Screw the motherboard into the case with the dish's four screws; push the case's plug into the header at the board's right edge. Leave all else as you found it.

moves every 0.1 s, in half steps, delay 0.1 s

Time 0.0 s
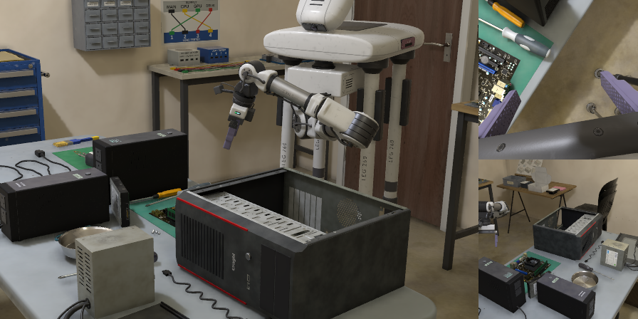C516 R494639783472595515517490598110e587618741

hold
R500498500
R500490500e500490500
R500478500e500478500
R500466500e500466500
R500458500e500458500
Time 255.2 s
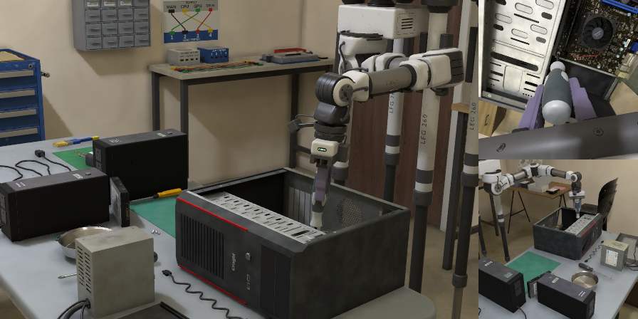C516 R544625610493600496526506596031e621561667

R499500505508374507500
R496498505508372507500
R496498505508372507500
R495498503508374507500e494486501
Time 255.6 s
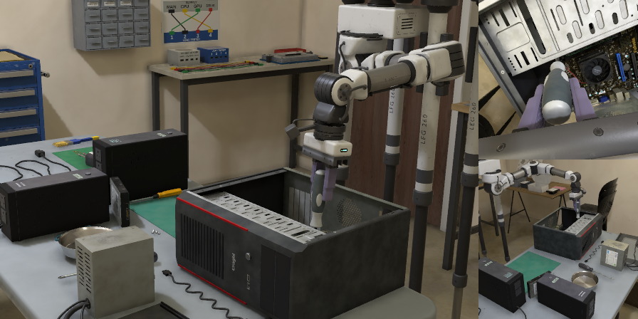C516 R544625611494600495443500582031e621557668

R497500502508374507500
R496500500508374507500
R494498501507372505500
R493498500507372505500
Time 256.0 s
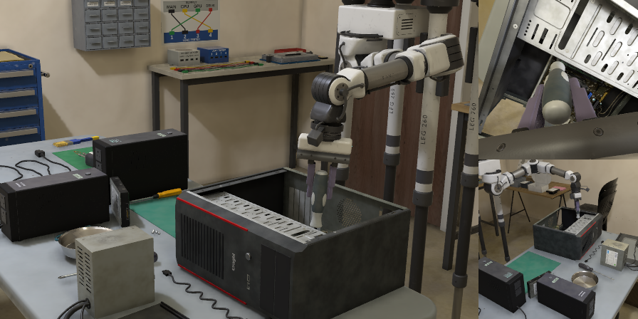C516 R543625612494600494400494498031e619553668

R495498499510374506500
R496498498508374507500
R496498498508374507500
R496498498507372505500
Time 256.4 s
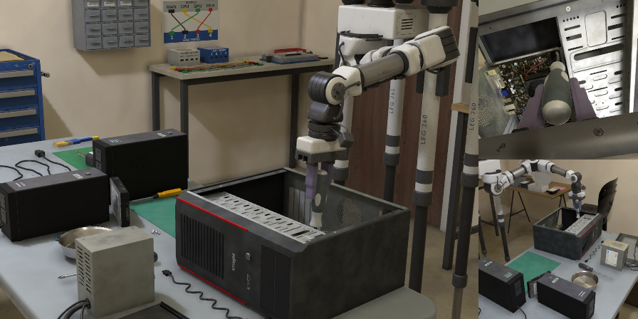C516 R542625611495600495429493430031e616550669

R497498495508372507500e484484500
R497498495508374507500
R500500496508382507500
R501498497506422503500
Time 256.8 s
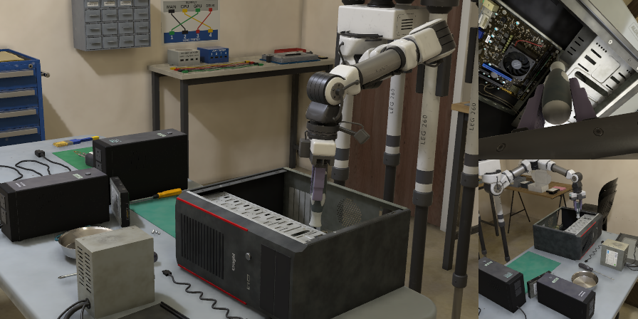C516 R542625610495600496518497402031e613545669

R500500500503466501500
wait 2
R500498500
R502500499
R505506501
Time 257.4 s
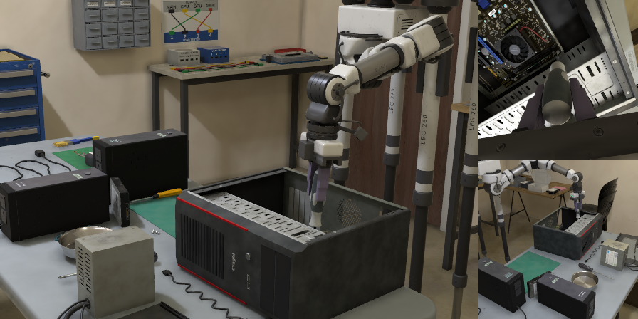C516 R542625610496600497532498405031e612544669

R505510501
R503512501
R502510499
R500512500
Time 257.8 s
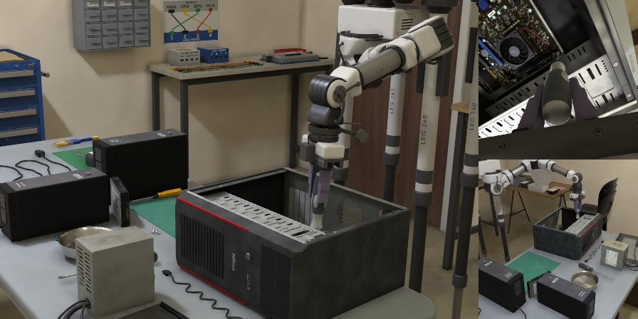C516 R542627610496600497532498405031e613545669

R498512501497524499500
R497514502495570496500
R498514504493610495500
R500514504493626495500
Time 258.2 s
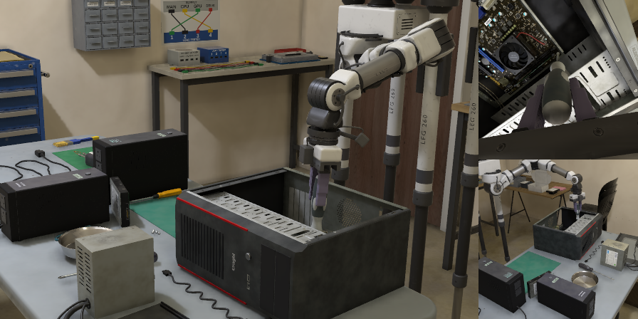C516 R542628611496600496513497401031e613546669

R503514505493628495500
R503514505493628495500
R505514504493628495500
R506514503493628495500
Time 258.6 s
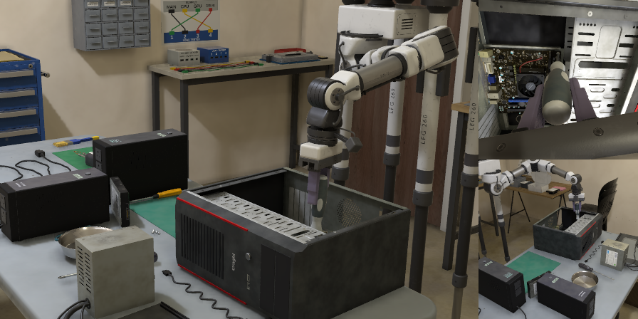C516 R542628612496600495433493426031e616550668

R507514500493628495500
R507514500492628493500
R506514499492628493500
R506514499492626493500
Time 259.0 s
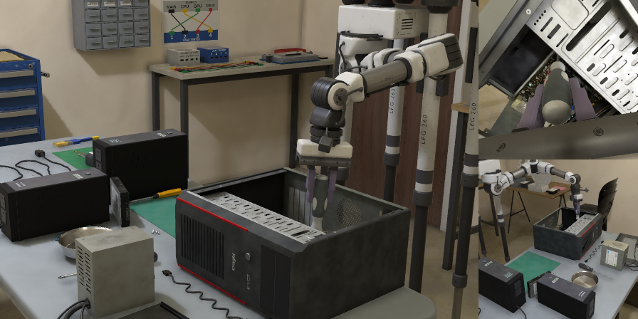C516 R543628612494600494401495514031e620555668

R507514496492626493500
R507514496492628493500
R506512494492628493500
R505512493493628492500
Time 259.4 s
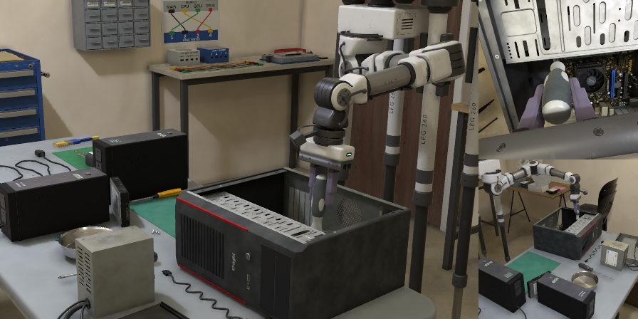C516 R544628612493600495447501585031e622559668

R502512492491628492500
R500512493491628492500
R500512493491628492500
R499512491492628493500
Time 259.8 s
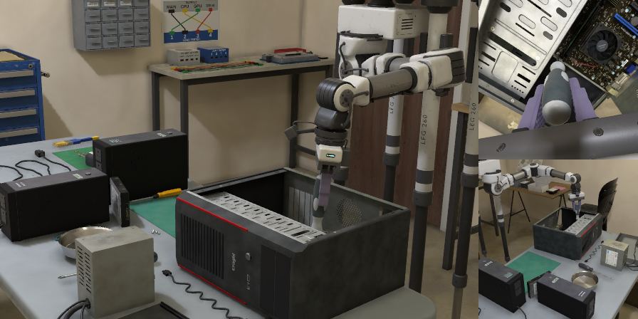C516 R545628611493600496530506595031e621562667

R498512492492628493500
R494512494491628492500
R494512497491628492500
R494512497491628492500
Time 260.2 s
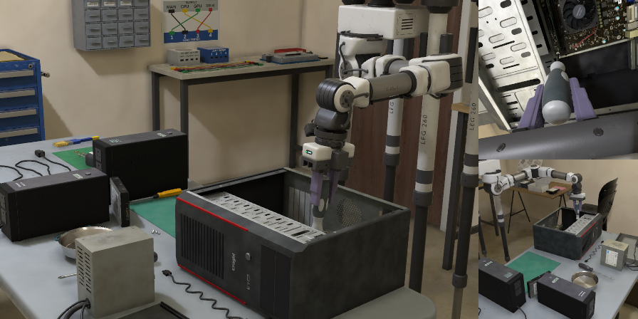C516 R544628610494600497592507539031e620565666

R496512498492630493500
R495512499492630493500
R496512500493604495500
R498512501495558496500
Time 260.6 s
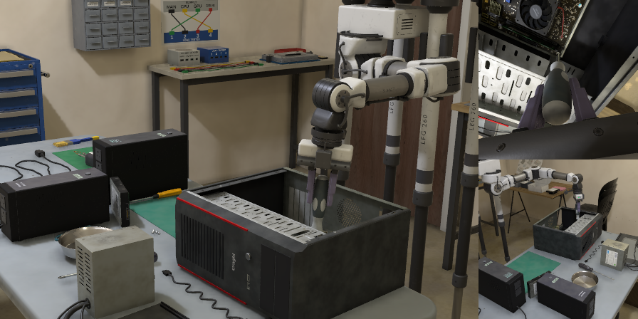C516 R543628609494600498594505465031e619566666

hold
R500512500499506498500
hold
hold
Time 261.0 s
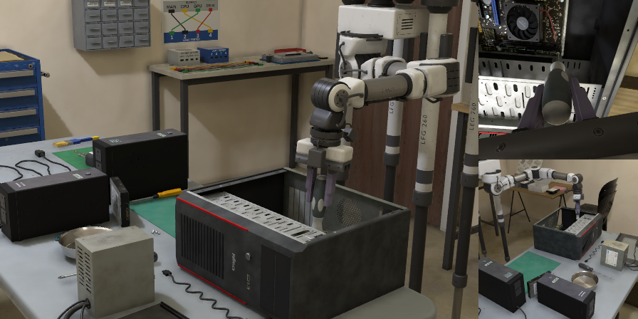C516 R543628610495600497582503443031e619567666

R502502499
R503492501500496500500
R505486501503454501500
R505484501506408503500
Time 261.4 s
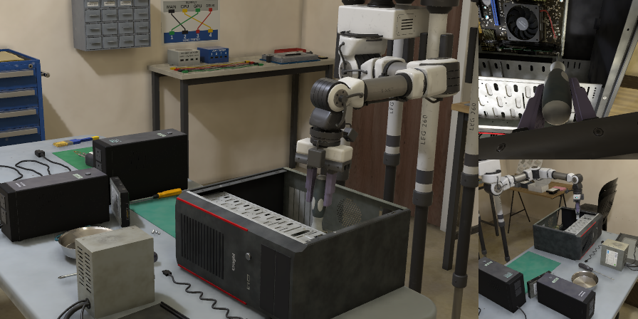C516 R543628610495600497584503446031e619566666

R504490500507380505500
R504496500508374507500
R503500501508374507500
R504500502508374507500
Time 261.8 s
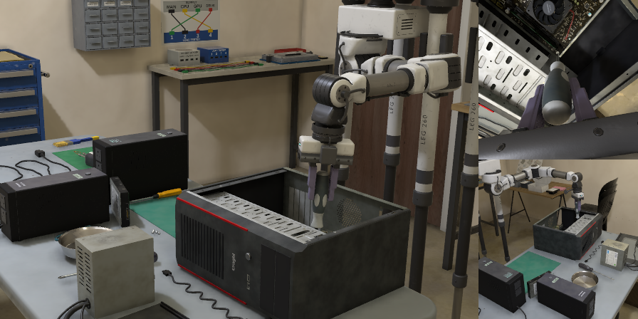C516 R544626610494600497599506512031e620564666

R502500503508374507500
R502498503508372507500
R502498503508372507500
R502498503508374507500
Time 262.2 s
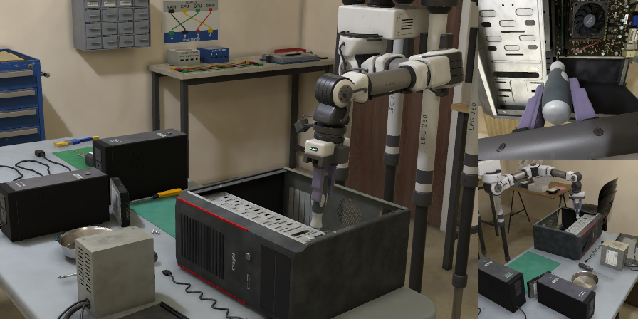C516 R544626610493600496554507584031e621561667

R499500505510374506500
R496500505510374506500
R496500505507372505500
R498498504507372505500
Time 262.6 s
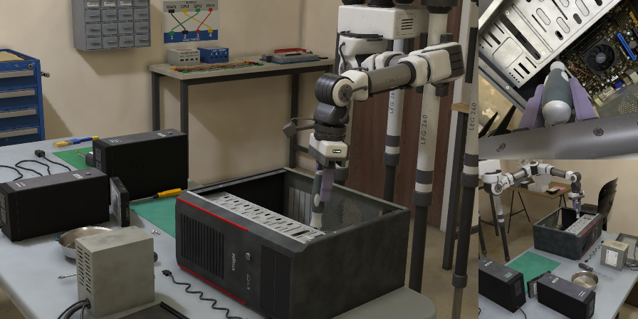C516 R544626611493600496461501592031e620556668

R498498504508374507500
R497498502508374507500
R494500501508374507500
R493498500507372505500
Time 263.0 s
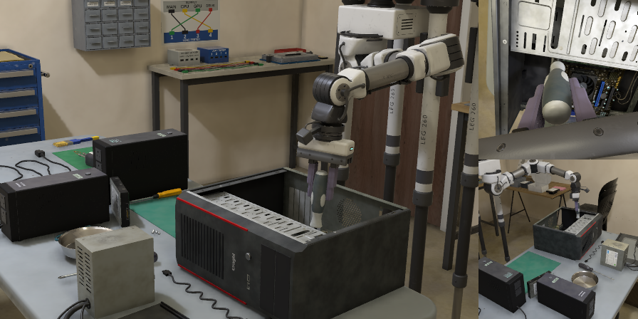C516 R543626612494600495404496529031e619552669

R495498499507372505500
R495498499507372505500
R495500499508374507500
R496498498508374507500e490492499
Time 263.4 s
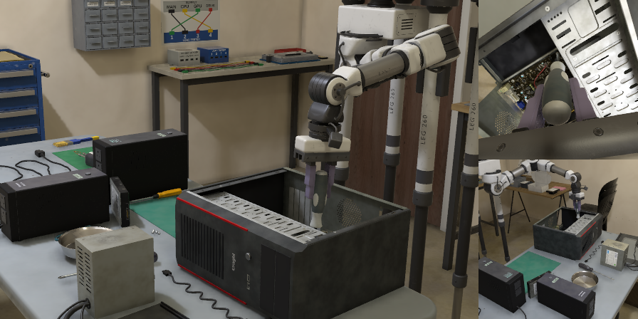C516 R542626612495600495411493455031e616548669

R498498497508374507500e494508494
R498498497508374507500
R497500495508372507500
R498498497507380505500
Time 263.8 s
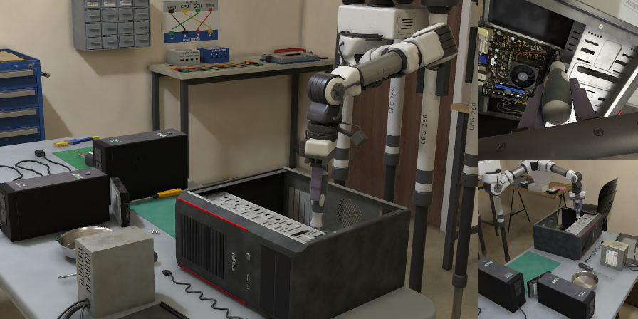C516 R542625611495600496488495401031e614546669

R501498497506422503500
R500498500503468501500
R500500500500494500500
hold
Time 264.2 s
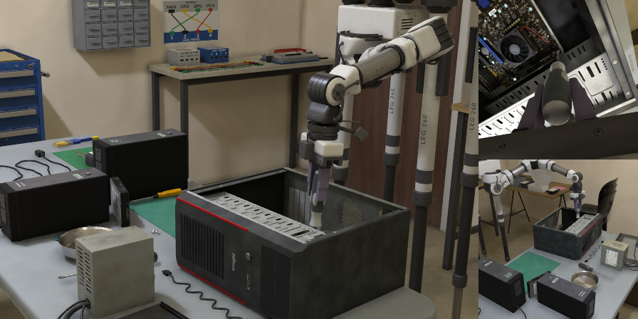C516 R542625610496600497533498406031e612544669

R500500500500500500500
R502502499
R504506500
R504508500
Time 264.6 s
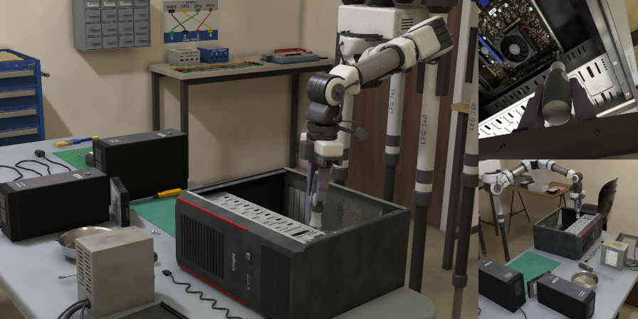C516 R542625610496600496534498406031e612544669

R503508501
R500510500
R500512500
R498512501499522498500
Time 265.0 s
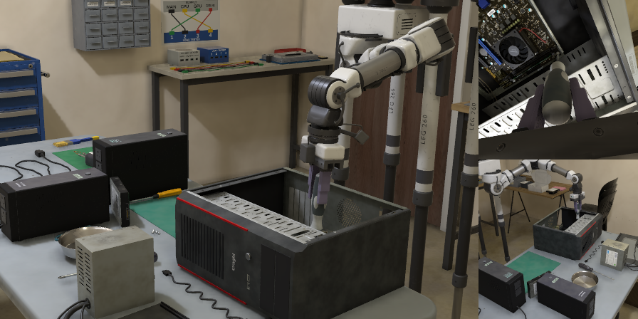C516 R542627610496600496534498406031e613545669

R497512502495564496500
R498514504493600495500
R500514504492614493500
R503516505493618495500
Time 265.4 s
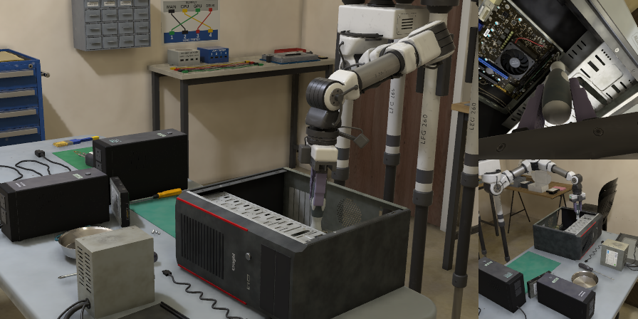C516 R542628611496600496498496400031e613547668

R503514505493618495500
R504514502494596497500
R501514502496554498500
hold
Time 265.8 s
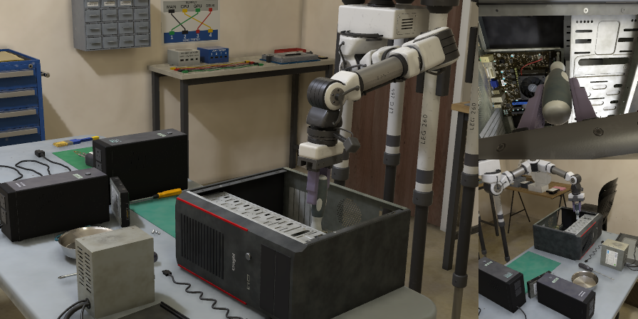C516 R542628612495600495429493430031e616551668

hold
R501514497500504500500
hold
hold
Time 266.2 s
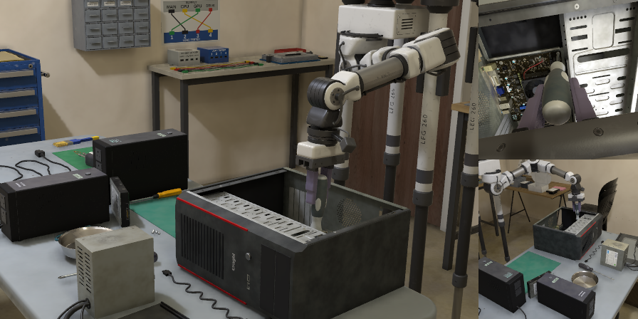C516 R542628612496600495427493432031e616551668

R502504499
R502492499500496500500
R501486497501460502500
R497482495505416504500e491486501
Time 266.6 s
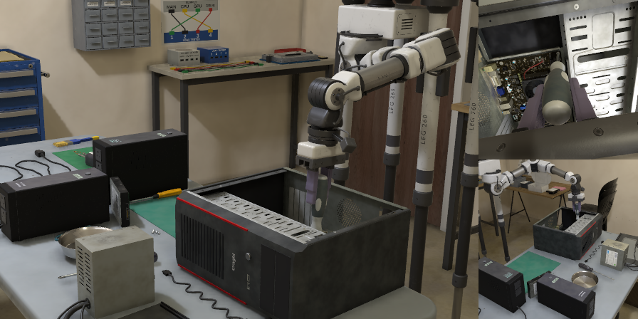C516 R542628612495600495428493431031e617550669

R495488496507392505500
R494494494507386505500
R497496495507386505500
R497496495507394505500
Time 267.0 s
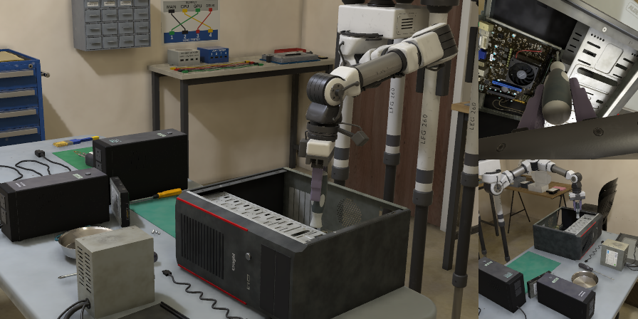C516 R542626611496600495483495402031e614547669

R500496496505430504500
R499500498501470502500
hold
hold
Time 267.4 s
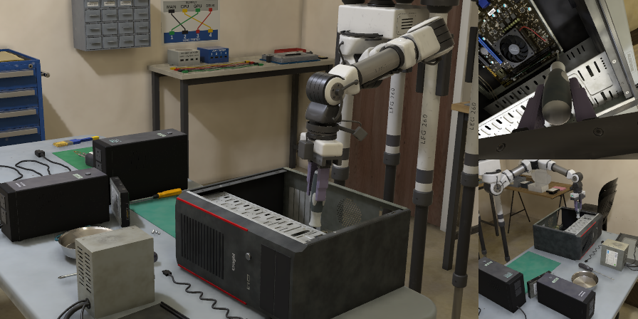C516 R541625610496600496533497406031e612544669

hold
R501474502
R500450504
R496436514500504500500
R491444524502510499500e508486509
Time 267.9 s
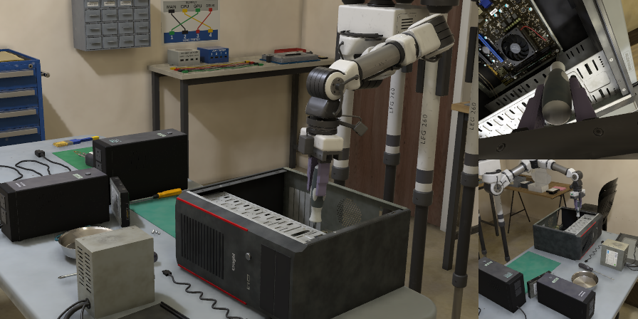C516 R542619611496600496533497406031e613541671

R478462538499518498500e511504503
R466482550499526498500
R459494556499530498500e501506497
R457496557499530498500e500516493
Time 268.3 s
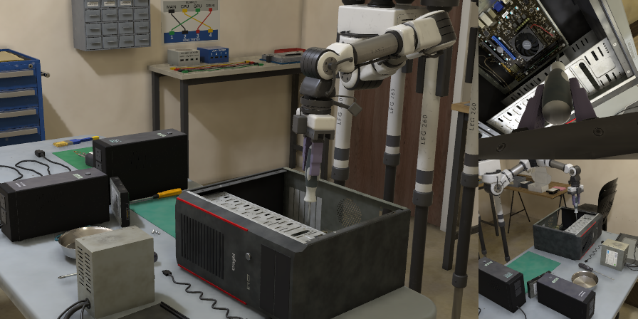C516 R538613617496600496523497403031e614541671

R457500557499528498500e498518492
R457500557499530498500
R458498559499530498500
R458498559499530498500
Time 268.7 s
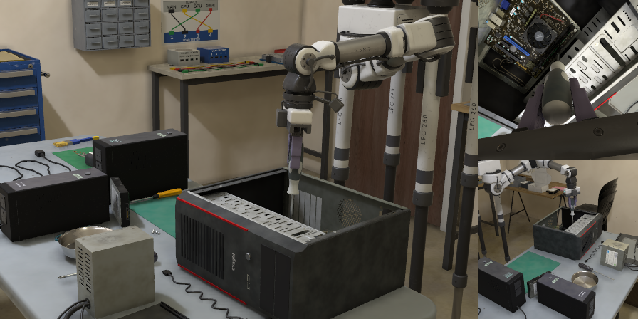C516 R528612630496600496499496400031e612542670

R459502556500528500500
R458510552498528501500
R464530542498522501500
R472546528500516500500
